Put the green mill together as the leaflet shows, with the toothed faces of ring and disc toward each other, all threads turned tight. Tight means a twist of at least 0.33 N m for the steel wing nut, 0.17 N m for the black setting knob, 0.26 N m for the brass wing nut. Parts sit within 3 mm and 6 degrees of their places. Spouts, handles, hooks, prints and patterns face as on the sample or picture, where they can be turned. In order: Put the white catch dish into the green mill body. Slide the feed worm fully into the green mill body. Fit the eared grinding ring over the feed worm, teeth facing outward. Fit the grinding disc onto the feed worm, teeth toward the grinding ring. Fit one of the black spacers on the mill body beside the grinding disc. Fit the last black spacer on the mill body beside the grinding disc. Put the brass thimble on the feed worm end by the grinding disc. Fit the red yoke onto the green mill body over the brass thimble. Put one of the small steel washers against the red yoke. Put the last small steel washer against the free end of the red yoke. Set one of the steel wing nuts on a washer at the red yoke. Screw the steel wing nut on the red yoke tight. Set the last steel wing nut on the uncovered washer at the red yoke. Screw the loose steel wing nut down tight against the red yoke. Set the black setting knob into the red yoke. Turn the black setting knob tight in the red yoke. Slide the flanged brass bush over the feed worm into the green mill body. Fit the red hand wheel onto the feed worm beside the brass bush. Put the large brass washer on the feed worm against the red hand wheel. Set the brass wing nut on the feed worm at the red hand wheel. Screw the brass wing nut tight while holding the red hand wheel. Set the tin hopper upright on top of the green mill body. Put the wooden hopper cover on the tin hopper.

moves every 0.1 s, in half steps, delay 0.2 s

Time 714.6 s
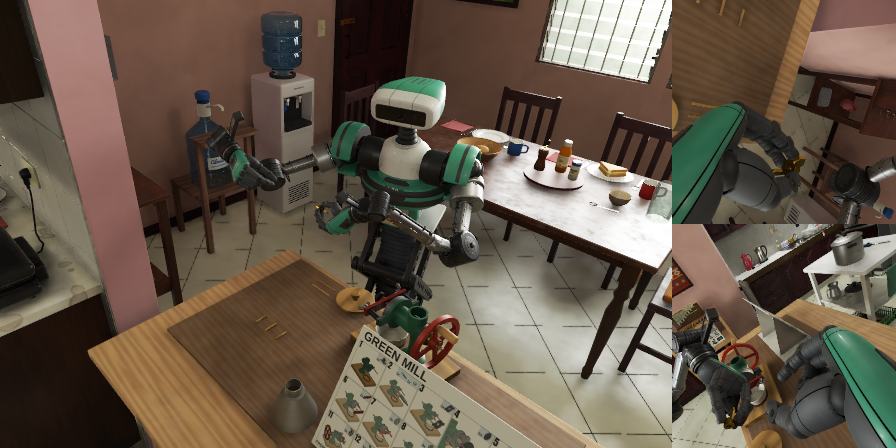C531 R459651557588546489491493401012t515528624i516566625m506543574r490540566l478539559e448688642 L496671557448502585540412526010t515468624i524444625m506441625r490457556l478458551e599697543

R500498500 L500494504
hold
L500498500500500500500
hold
hold
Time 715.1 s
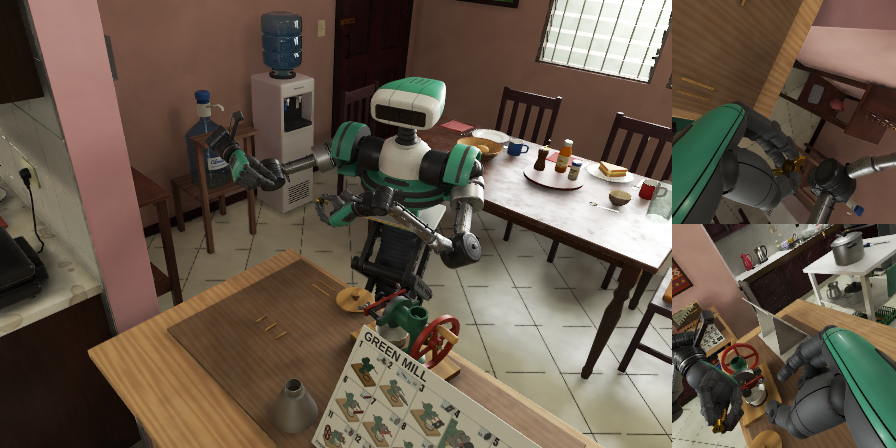C531 R459651557588546489491493401012t515528624i516566625m506543574r490540566l478539559e448688642 L496669558445498583538411523010t515467624i524443625m506441625r490457556l478458551e600697543

B501504500
B504511501
B507521501
L508500494 B510529501
B512537502
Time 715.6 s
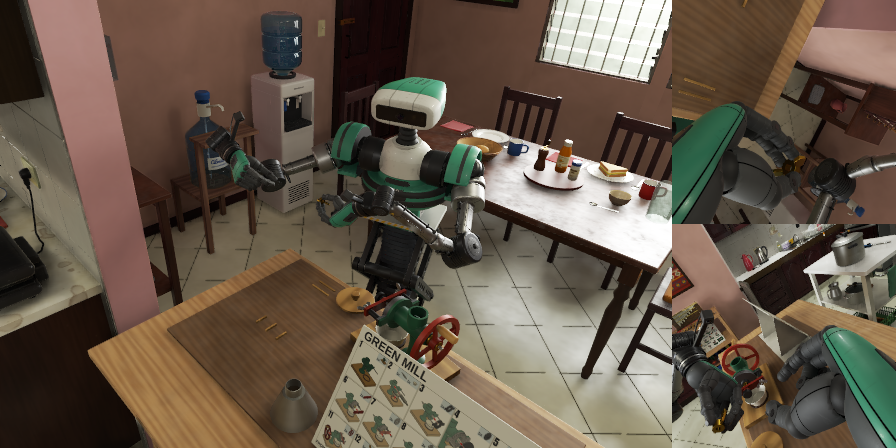C531 R463651553588545489491493401012t515528624i516566625m506543574r490540566l478539559e451688639 L500669555445498583538411523010t515467624i524443625m506441625r490457556l478458551e603697540

B515544502
B517550502
B519556502
B520560503
B521565504
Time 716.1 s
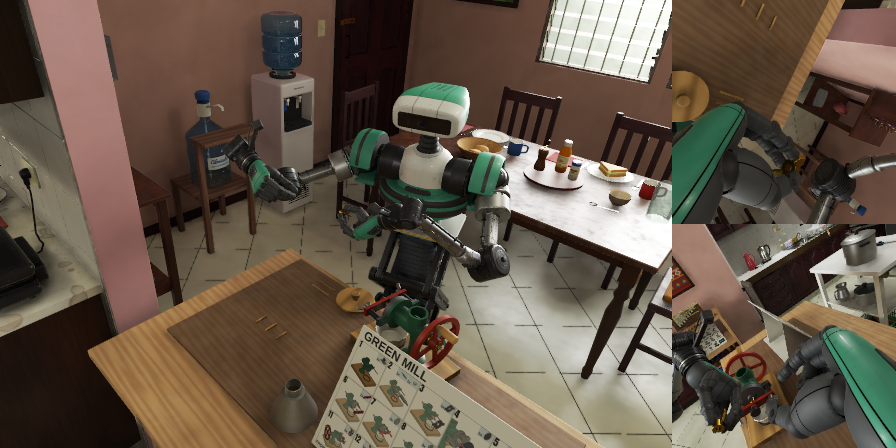C531 R483651533588546489492493401012t515528624i516566625m506543574r490540566l478539559e468688620 L520669535444498583538411524010t515467624i524443625m506441625r490457556l478458551e621697523

B522567504
B523569503
B523570503
B523570503
B523568504
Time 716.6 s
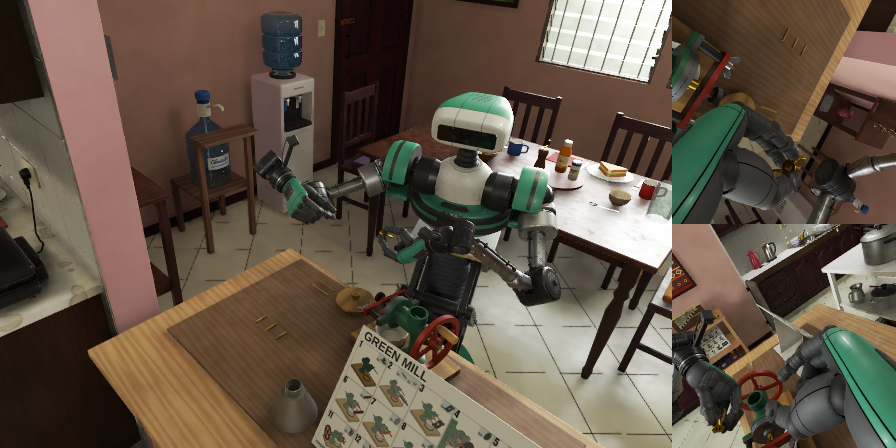C531 R508651508588546490493493400012t515528624i516566625m506543574r490540566l478539559e494688593 L545669511443498582538411524010t515467624i524443625m506441625r490457556l478458551e649697498

B522565503
B520561503
B519557503
B517551503
B515545502
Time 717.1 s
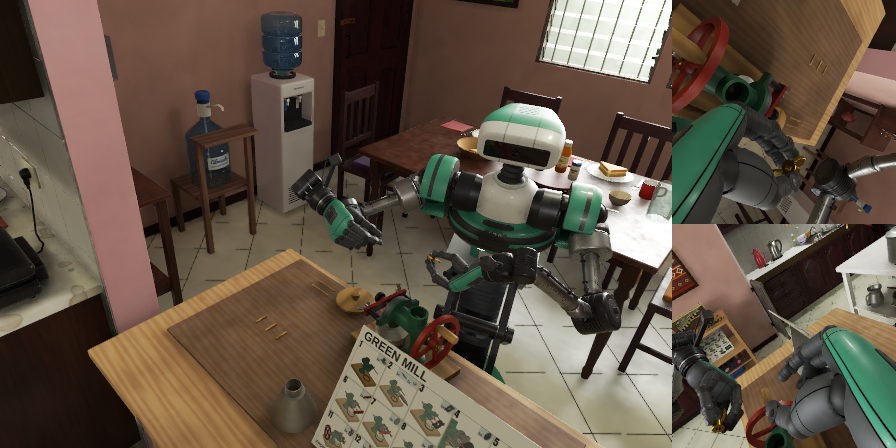C531 R537651480588546492494493400012t515528624i516566625m506543574r490540566l478539559e520688568 L574669483442498581538411524010t515467624i524443625m506441625r490457556l478458551e675697474

B513538502
B511531501
B507522501
B504513501
B502505501
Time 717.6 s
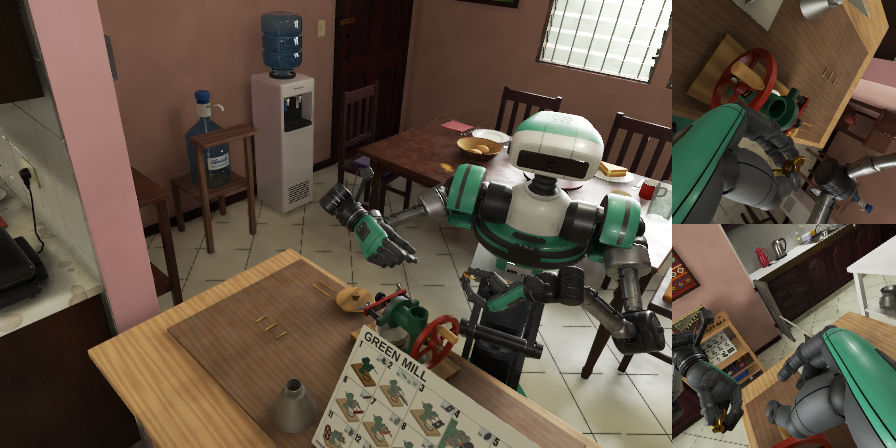C531 R550651467588546492495493400012t515528624i516566625m506543574r490540566l478539559e534688553 L587670471442498581538411524010t515467624i524443625m506441625r490457556l478458551e690697460

hold
hold
hold
hold
hold
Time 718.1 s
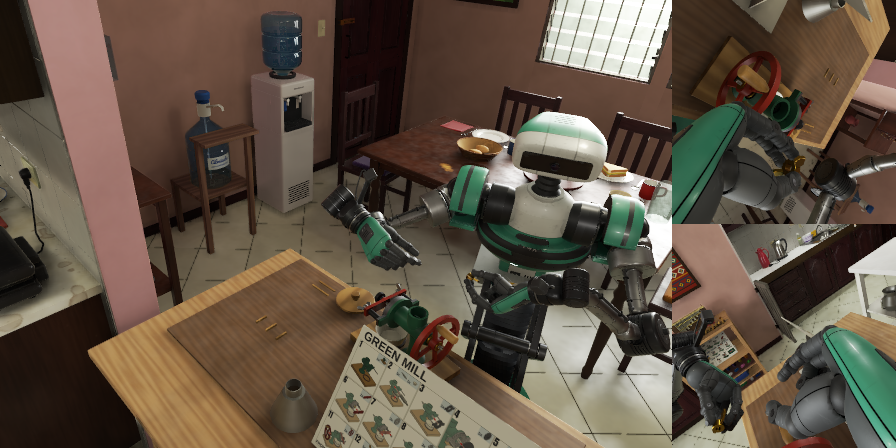C531 R550651468589546492495493400012t515528624i516566625m506543574r490540566l478539559e535688552 L586669471442498581537411525010t515467624i524443625m506441625r490457556l478458551e691697460

hold
hold
L500502500
L506516490
L511536475
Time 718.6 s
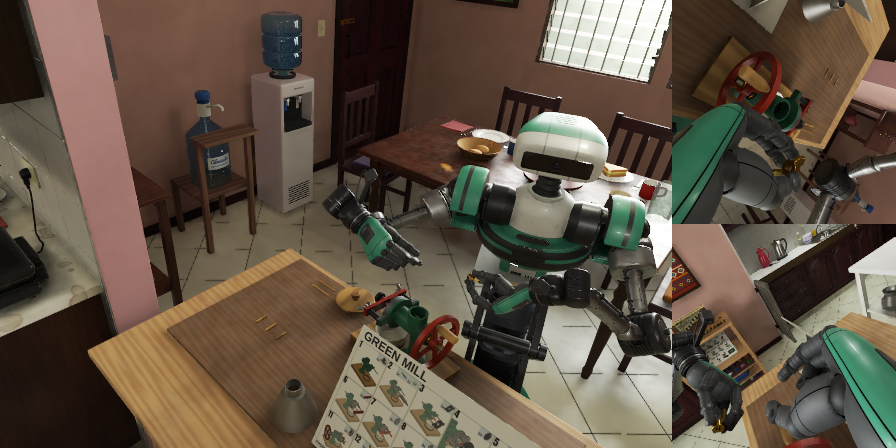C531 R550651467589546492495493400012t515528624i516566625m506543574r490540566l478539559e535688552 L587670471441498581537411525010t515467624i524443625m506441625r490457556l478458551e691697460

L516560459
L520578449
L521588441
L521590439500498500500
L521592439
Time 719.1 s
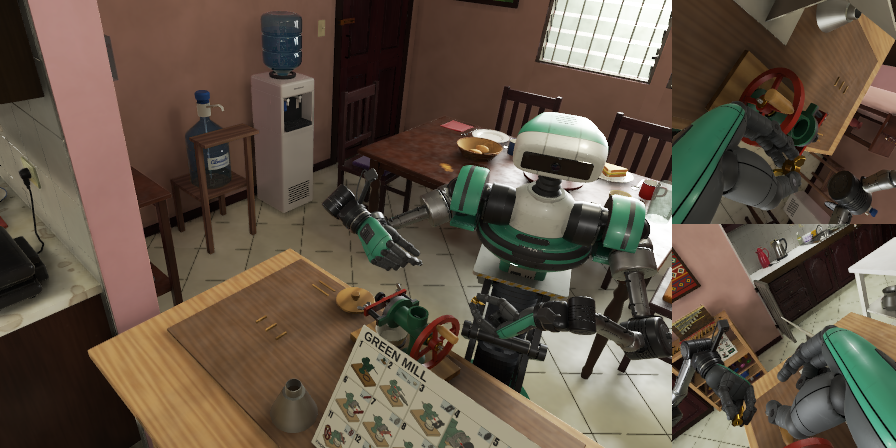C531 R550651467589546492495493400012t515528624i516566625m506543574r490540566l478539559e535688552 L591686460442498581537411525010t515467624i524443625m506441625r490457556l478458551e696703462

L519592443
L504594456
L485594477
L456580510
L436558537500498500500
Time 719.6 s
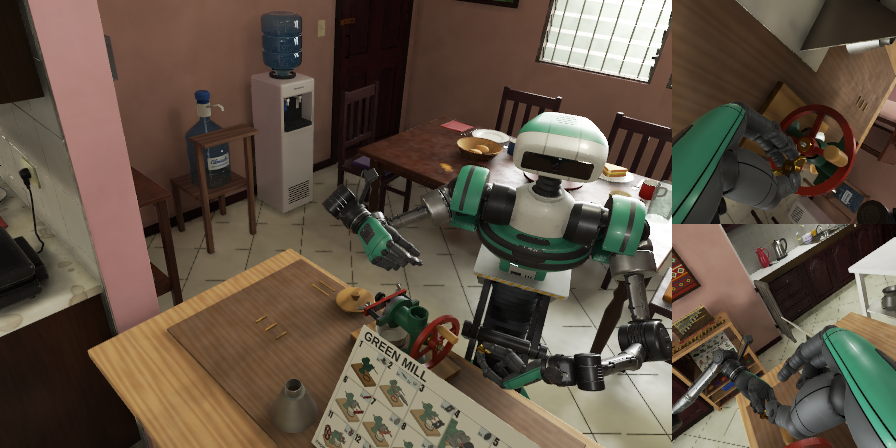C531 R550651467589546492495493400012t515528624i516566625m506543574r490540566l478539559e535688552 L592712448441498581537411525010t515467624i524443625m506441625r490457556l478458551e697709465

L438536545
L454522536
L477508519
L492502506
L500500500500500500500
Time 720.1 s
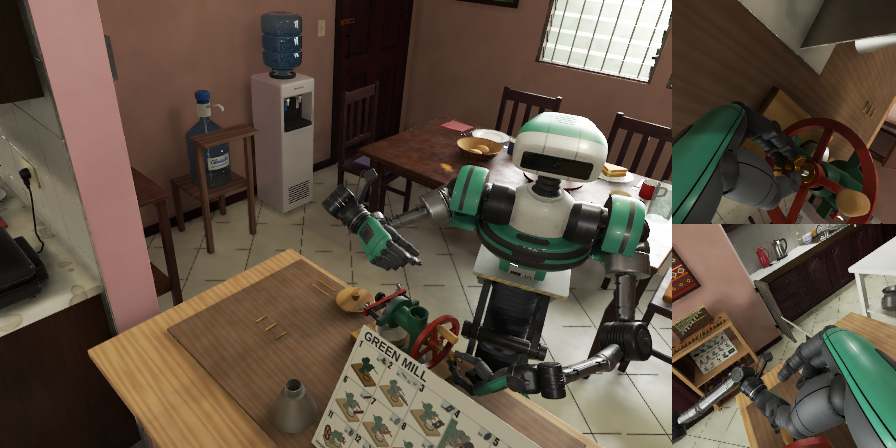C531 R550651467589546492495493400012t515528624i516566625m506543574r490540566l478539559e535688552 L581720456441498580537411525010t515467624i524443625m506441625r490457556l478458551e690712469

hold
hold
L496498508
L493500516
L491500520
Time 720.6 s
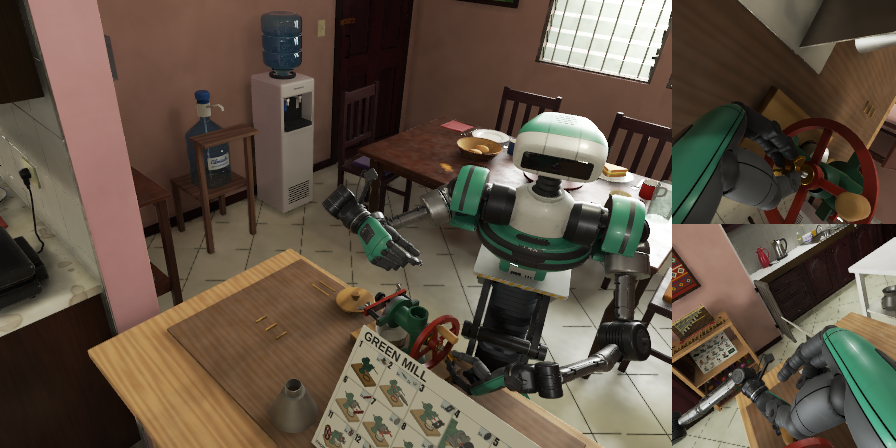C531 R550651467589546492495493400012t515528624i516566625m506543574r490540566l478539559e535688552 L580720457441498581537411525010t515467624i524443625m506441625r490457556l478458551e690712469

L491500518500498498500
L495500512
hold
hold
hold
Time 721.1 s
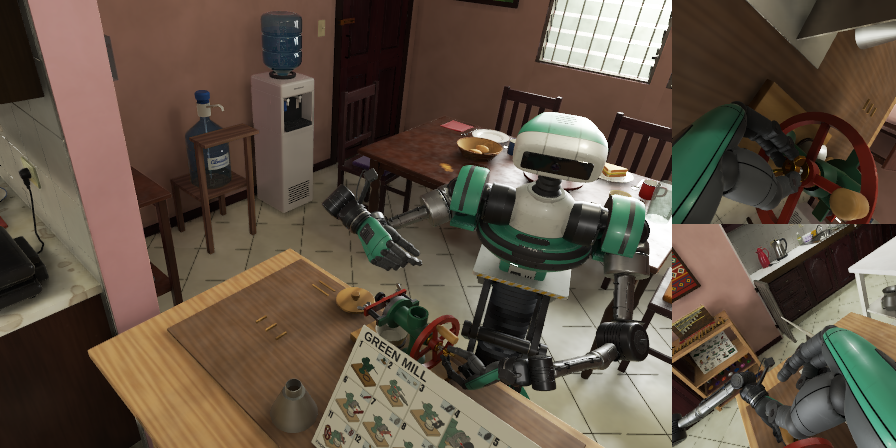C531 R550651467589546492495493400012t515528624i516566625m506543574r490540566l478539559e535688552 L578720460440498580536410525010t515467624i524443625m506441625r490457556l478458551e690713470

hold
hold
L502500500
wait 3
L496500506
L494500510498498500500
L492500510
L494500508
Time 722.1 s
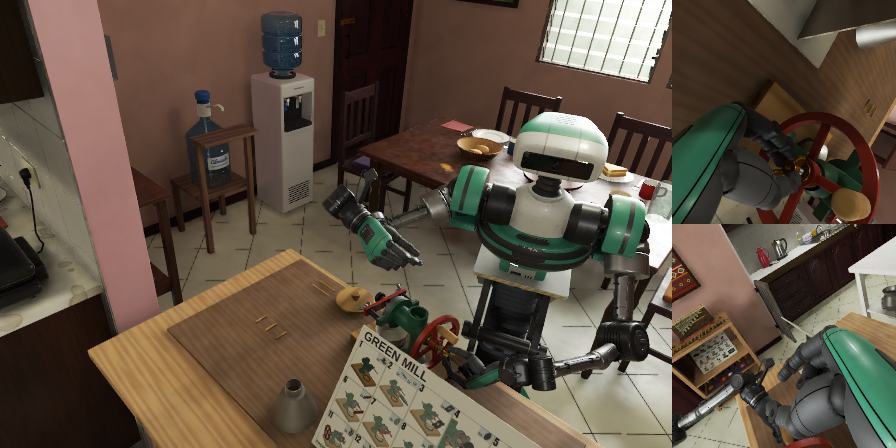C531 R550651467589546492495493400012t515528624i516566625m506543574r490540566l478539559e535688552 L578721461439499580536410526010t515467624i524443625m506441625r490457556l478458551e690714471

L494498508
L496498506
hold
L500500502
hold
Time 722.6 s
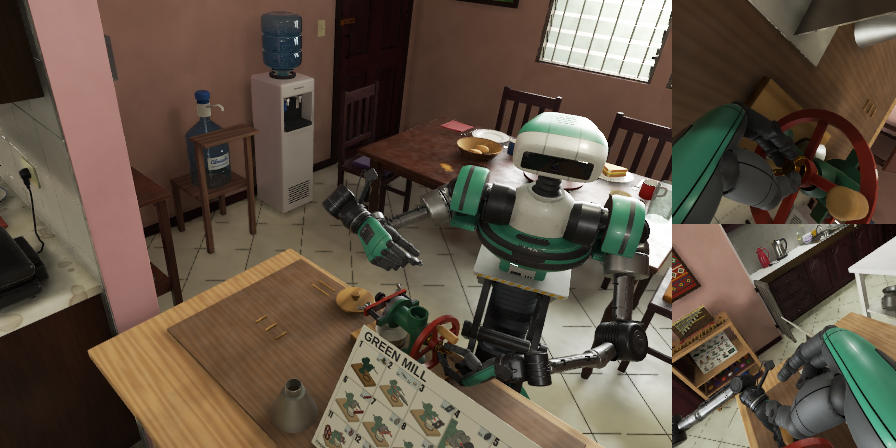C531 R550651467589546492495493400012t515528624i516566625m506543574r490540566l478539559e535688552 L577720462439499580536411526010t515467624i524443625m506441625r490457556l478458551e689714471

hold
L498500502t500488496i498506498m500505498
L496500506
L494500508
L496498506
L498500504
hold
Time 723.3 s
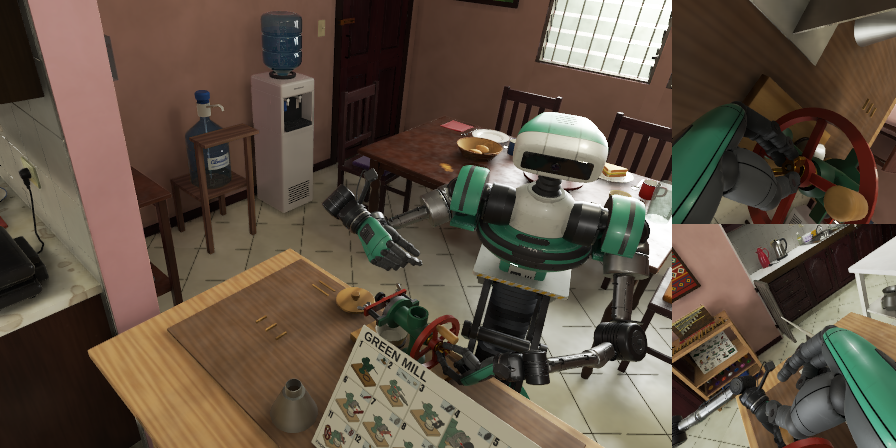C531 R550651467589546492495493400012t515528624i516566625m506543574r490540566l478539559e535688552 L576720463439499579536411526010t514467624i523443625m507441625r490457556l478458551e689714471

hold
L500498502485500521500e518512507
L498498502470498541500
L500498502457498560500
L500498502449498568500
L500498502451498564500
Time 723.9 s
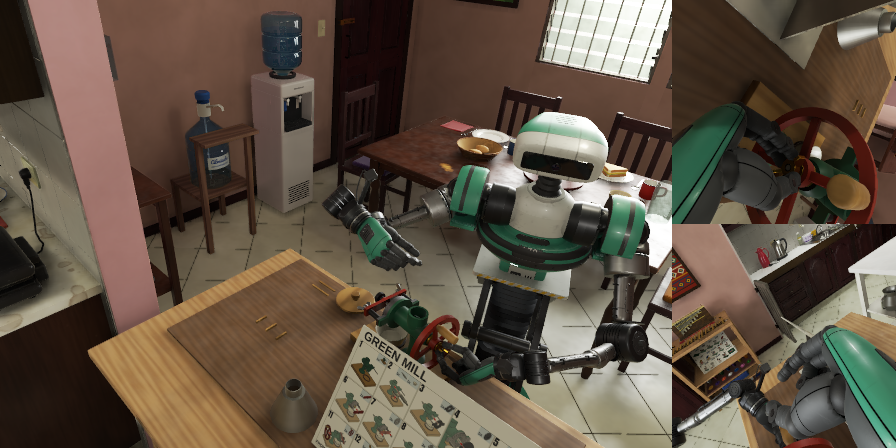C531 R550651467589546492495493400012t515528624i516566625m506543574r490540566l478539559e535688552 L576720463439499579551423538010t515468624i523443625m506441625r490457556l478458551e693719475

L498498502460498554500e510532538
L498500500476498533500
L500500500
hold
Lt500489497i499505499m500504499
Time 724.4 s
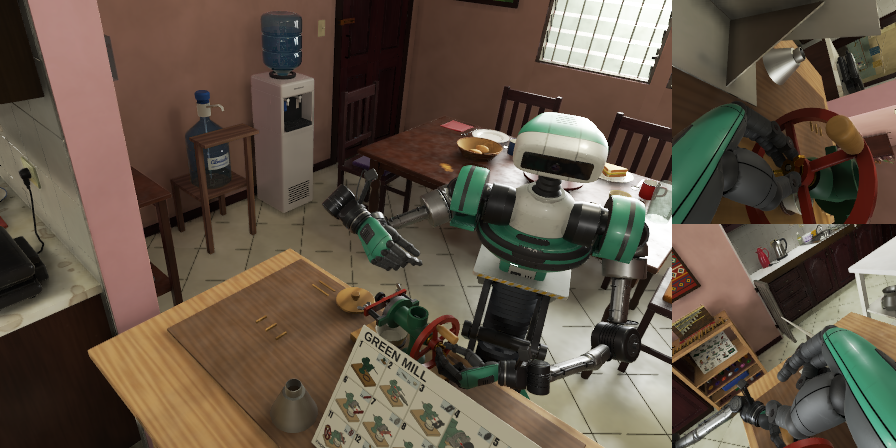C531 R550651467589546492495493400012t515528624i516566625m506543574r490540566l478539559e535689552 L576720464439499579575468557010t516468624i523443625m506442625r490457556l478458551e696726483

Lt500491498i499504499m500503499
Lt500490497
L500500500
L502500496
L504500496t500491498
Lr500500501
L502498496t500490497m500504498
Lt500488496i499506498m500505498
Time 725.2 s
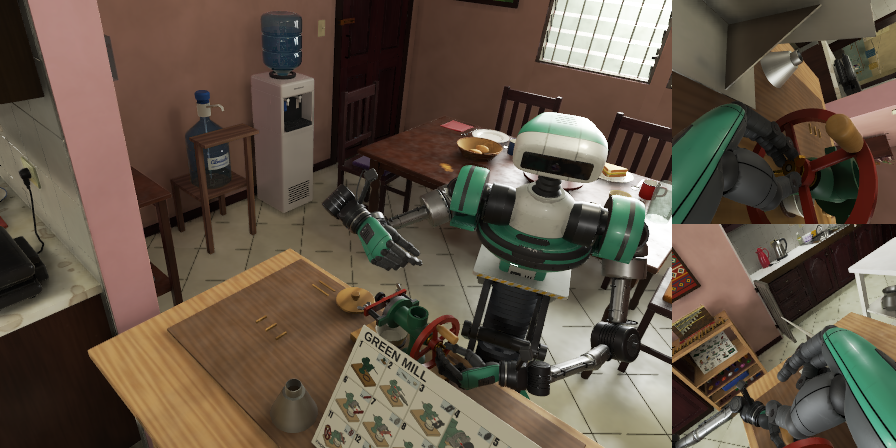C531 R550651468589546492495493400012t515528624i516566625m506543574r490540566l478539559e535689552 L576720463439499579575468558011t516468624i523443626m507441625r490457556l478458551e696726483

Lt500487496r499500500
Lt500494498i500503499m500503499
Lt500501500i499500500m499500500r501500500
Li500499500m500499500r501500500
Lt500502500i500498500m500498500
Lt500502500i500497500m500497500
Lt500503500i500497500m500497500
L500500502t500507500i500489500m500492500r499501502l500501503
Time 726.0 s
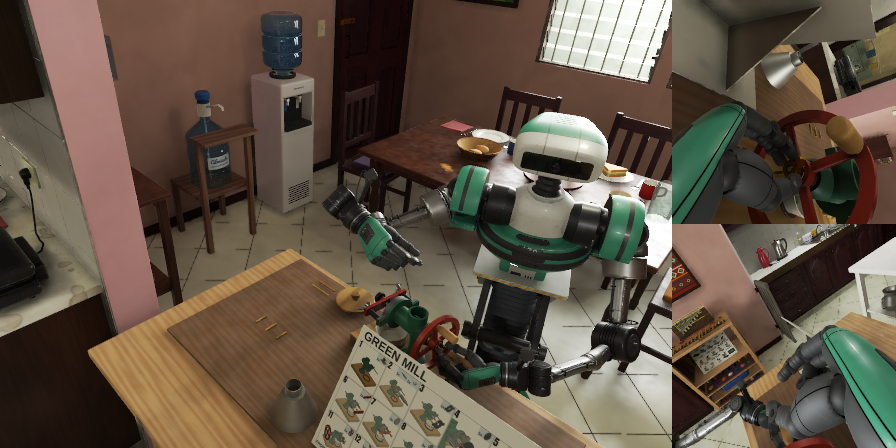C531 R550651467589546492495493400012t515528624i516566625m506543574r490540566l478539559e535689552 L576720463439499579575468558016t515471624i523440626m506438626r491457556l478458551e696726483

Lt500512500i500485500m500487500r500503504
Lt500512500i500485500m500487500r500502506l501502506
Lt500507500r500501504l500501503
Li500497499l500500503
Lr500500502l500500502
